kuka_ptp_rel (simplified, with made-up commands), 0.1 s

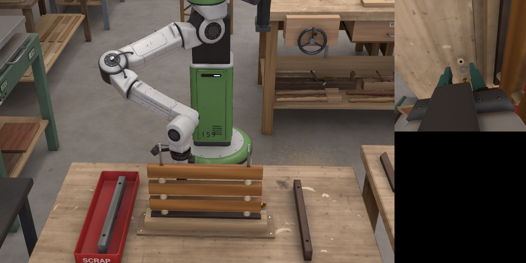R joints 66 80 -120 124 64 -72 -24, 724 -75 828, 0 1 -100, 100 0 0, 43. Torso joints 453. Base. Camera 2206 87 1967, -85 -6 -53, -6 100 -2

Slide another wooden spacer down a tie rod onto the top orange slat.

PTP_REL {A1 0.00, A2 -0.49, A3 -0.48, A4 -0.67, A5 -0.50, A6 0.35, A7 -0.30}
